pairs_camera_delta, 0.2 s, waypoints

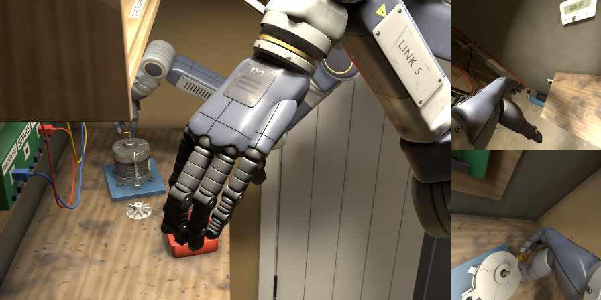R -245 -50 1543, 0 88 48, -75 -32 58, 17, tips 14 29 124, 24 59 126, 7 61 126, -10 40 62, -21 39 56. L -6 45 592, -7 85 53, 66 -36 66, 96, tips 15 12 123, 21 -106 124, 4 -106 125, -13 -107 122, -28 -104 102. Base. Camera 1678, 0 -88 -48

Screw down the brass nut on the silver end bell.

R: position x=+0 y=+0 z=-1 rotation rx=-0.1 ry=+2.6 rz=+1.0 grip=+3 thumb thumb_x=+0 thumb_y=-3 thumb_z=+0 index index_x=+0 index_y=+3 index_z=+0 middle middle_x=+0 middle_y=+2 middle_z=+0 ring ring_x=+0 ring_y=+0 ring_z=+1 little little_x=+0 little_y=+0 little_z=+1 | L: position x=+0 y=+0 z=+0 rotation rx=+0.1 ry=+0.0 rz=+0.0 | base forward=+0 left=+0 turn_left=+0.0
